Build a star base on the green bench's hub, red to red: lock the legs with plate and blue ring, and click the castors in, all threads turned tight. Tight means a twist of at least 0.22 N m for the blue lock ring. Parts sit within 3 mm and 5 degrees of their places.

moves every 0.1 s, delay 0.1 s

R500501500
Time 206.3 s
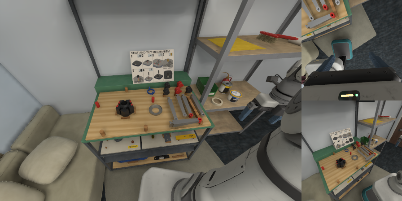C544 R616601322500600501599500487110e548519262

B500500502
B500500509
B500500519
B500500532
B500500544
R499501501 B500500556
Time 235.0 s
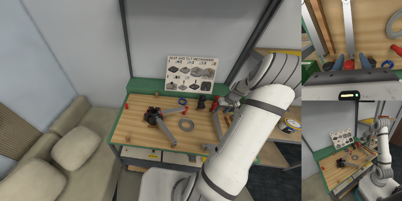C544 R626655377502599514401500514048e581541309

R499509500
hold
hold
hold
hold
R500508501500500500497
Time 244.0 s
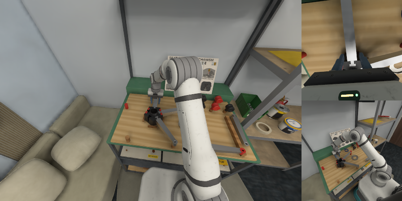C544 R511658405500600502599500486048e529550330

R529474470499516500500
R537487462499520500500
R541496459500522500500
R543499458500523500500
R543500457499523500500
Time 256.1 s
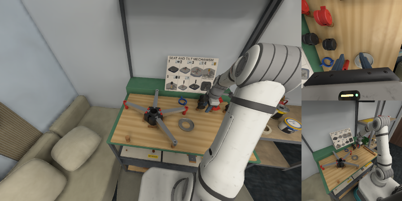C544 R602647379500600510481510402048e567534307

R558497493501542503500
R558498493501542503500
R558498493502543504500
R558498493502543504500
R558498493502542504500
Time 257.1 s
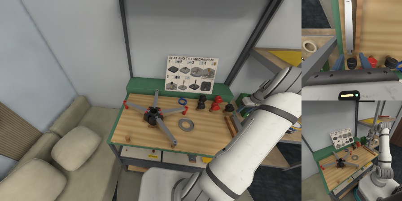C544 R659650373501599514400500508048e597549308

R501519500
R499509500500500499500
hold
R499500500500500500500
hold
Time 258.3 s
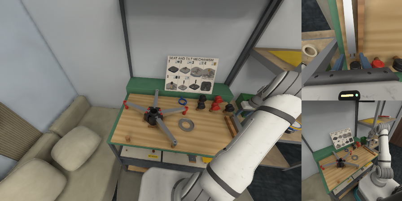C544 R661658373502599514401500512046e601554310

R501531505
R501528504
R500524503
R500514502
hold
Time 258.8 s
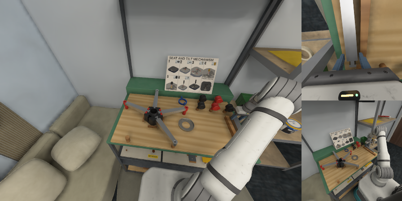C544 R661672375502599514401500512045e605561315

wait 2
R500501500500500500460
R500501500500500500460
R500501499500500500460
hold
R500501500500500500464
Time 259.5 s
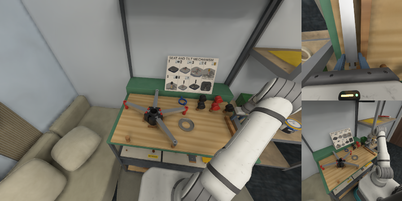C544 R661673375502599514401500512036e605562315

hold
R500499500
R500490499498500500500
R500479499496500500500
R499464498494500500500
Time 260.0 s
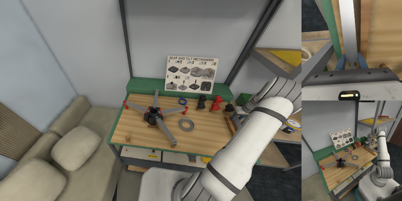C544 R661671375502599513401500512035e604561315

R497454497492497501500
R485455497492485500500
R471464498493473500500
R461479499496464500500
R458491498498459501500
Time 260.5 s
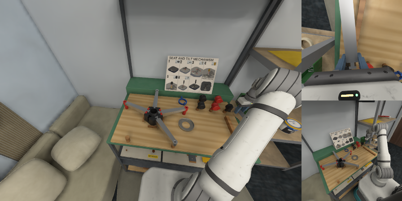C544 R652650374501600501401501484035e596552313

R457498498499457501500
R456498499499457500500
R455498499500458500500
R455498498499458500500
R456498498499457500500
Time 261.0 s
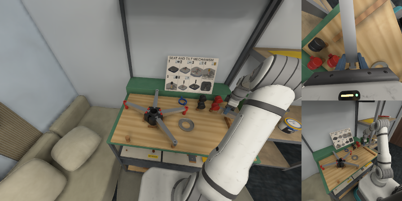C544 R629648373500600501443501418035e583542310

R456498499499457500500
R456498498499457501500
R457498498500457501500
R457498499500457500500
R456498499500457500500
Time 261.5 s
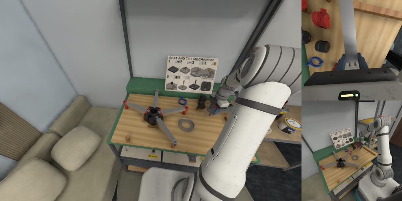C544 R605647373500600501521501402035e571535306

R456498499500458500500
R457498498500458500500
R457498498500457500500
R456498499500457500500
R456499499500458500500
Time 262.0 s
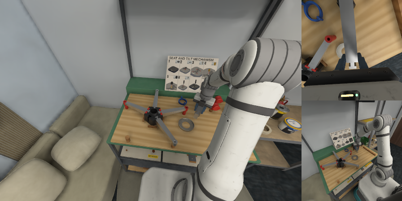C544 R581646372500600500586500449035e560531303

R457498499501458500500
R457498499501457500500
R456498499500457500500
R456498499500457500500
R456498499500458501500
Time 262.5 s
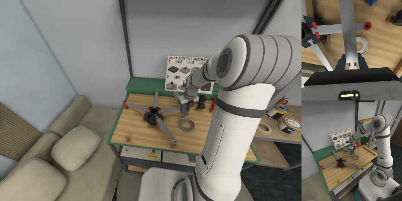C544 R557645371500600500596500527035e550528300

R457498499500458501500
R457499499500457501500
R456499499501457501500
R456498499501458501500
R456498500500458501500
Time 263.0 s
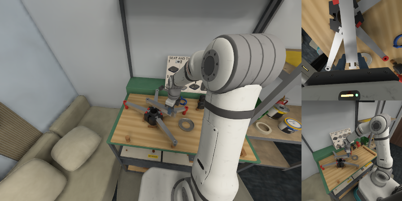C544 R533644370500600500547500588035e542528299

R456498500500457501500
R456498500501457501500
R456498499501457501500
R456499499500457501500
R457501500500459501500
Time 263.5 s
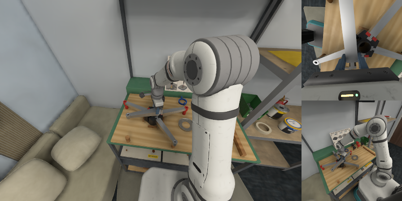C544 R509643370500600501468500595035e533528299

R464510500500466501500
R473519499500474501500
R486522500499486501500
R495518500500495501500
R500513499
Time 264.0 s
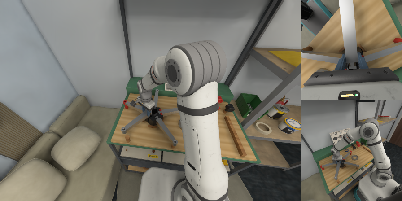C544 R495650369500600500428500569035e525532304

R500510499
R500505500
hold
hold
R500500500499500500500
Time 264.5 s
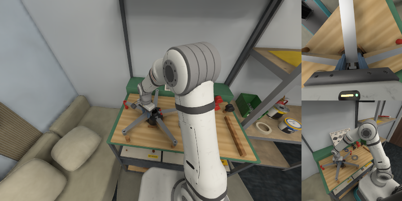C544 R495653369499600501428499569035e524534306

hold
hold
hold
R500504499499500501500
R500507500
R500509500499500501500
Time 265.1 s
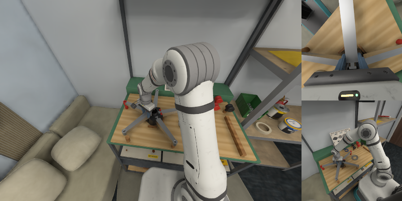C544 R495654369500600500427500569035e523534307

R500510500
R500514500
R500518500
R500520499
R500520499
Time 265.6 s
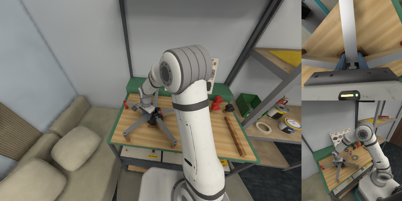C544 R495661370499600499428500569035e522537311

R500516499
R500511500
R500506499
hold
hold
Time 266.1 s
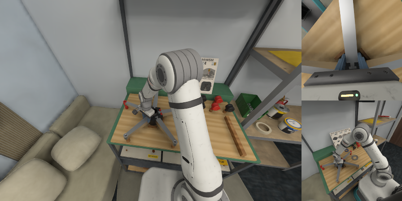C544 R495668370499600499428499569035e520540315

hold
hold
R500502500500500500511
hold
hold
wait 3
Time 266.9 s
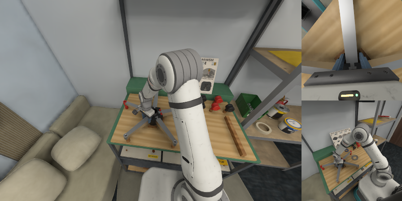C544 R495668369499600499427499569046e520540315

R500496500
R500487500
R503476500
R509465500500499500500
R522466501500497500500
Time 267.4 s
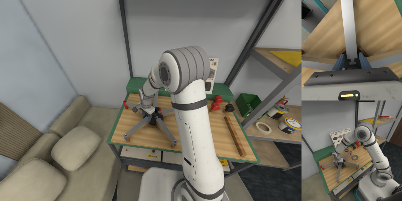C544 R496660369499600499427499569046e522537311

R540476503500495500500
R552489504500494499500
R557498505500493499500
R558502505500492499500
R560503505500492500500
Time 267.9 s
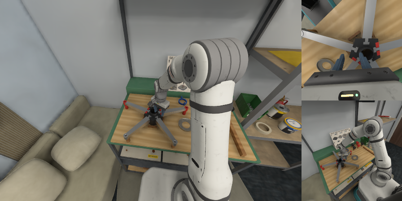C544 R520651372499600500420499561046e534531305

R560502505500492500500
R559502504500492499500
R554507504501493499500
R546516504501494499500
R532521503500496499500
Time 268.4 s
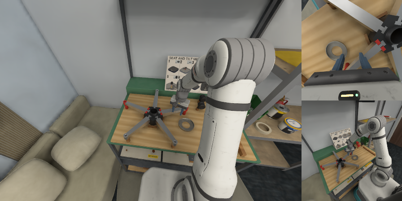C544 R550653374499600501413499549046e546531306

R515522502
R504517500
hold
R499503500
R499501500
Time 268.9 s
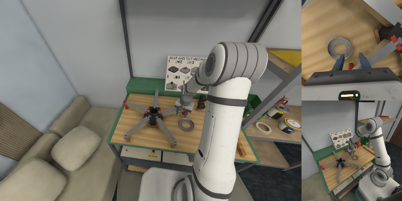C544 R557661375500600500412500547046e550535312

hold
hold
R500509501500500500472
R500518501500499500500
R500525501
R500527501
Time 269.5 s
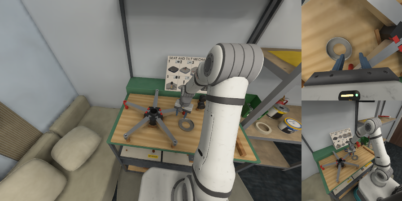C544 R557664375500600500411500546042e551536315

R500527500
R500527500
R500524500
R500520500
R500511500
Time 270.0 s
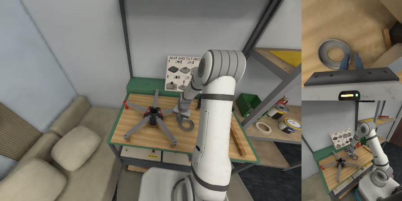C544 R557678375500600500411500546018e551543324

R500504500
hold
hold
R500501500500500500482
hold
hold
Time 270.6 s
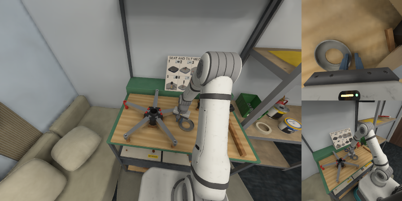C544 R557681375500600500411500546018e552545326

hold
hold
hold
R500496499
R500486499
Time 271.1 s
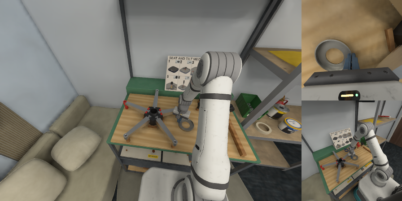C544 R557681375500600500411500546002e552545326

R499472500
R499458500
R490454502
R476457506
R461467510
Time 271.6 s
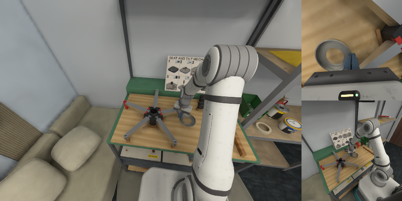C544 R555664376500600501411499546002e550536315

R449480513
R443490514
R440494515
R440495515
R440496514
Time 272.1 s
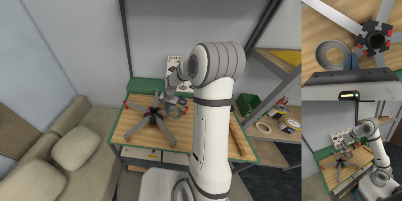C544 R528653382500600500411500546002e538535312

R442497514
R447498513500501501500
R458502510
R474507507
R487510504
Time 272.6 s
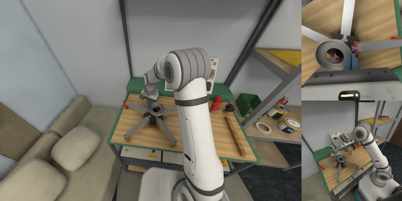C544 R499652389499600500412499547002e525540317

R496510501
R500508499
hold
hold
hold
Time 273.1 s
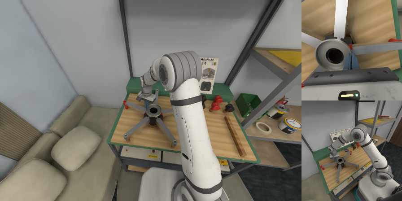C544 R495656390499600500412499547002e522543320

R500500500
hold
R500500500500500499500
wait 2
R501503501500500499500
R501506501499500498500
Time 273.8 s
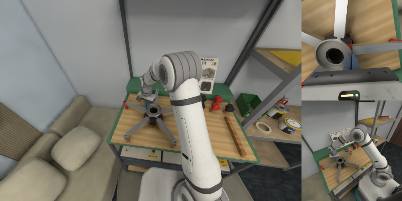C544 R495656390499600501412499547002e522543320

R501508501
R501508500
R501509500
R500511500
R500511499
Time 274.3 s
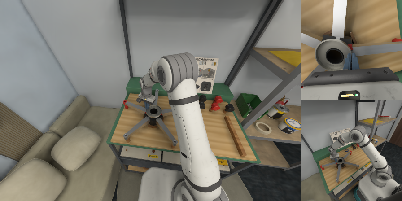C544 R496660390500600500412500547002e521545322

R500509499
R500505500
hold
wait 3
R500501499500500500518
hold
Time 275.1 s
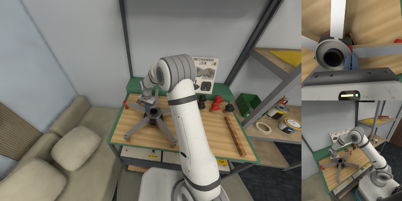C544 R496663390501600500412501547002e521547323

hold
R500501500
hold
hold
R500497500
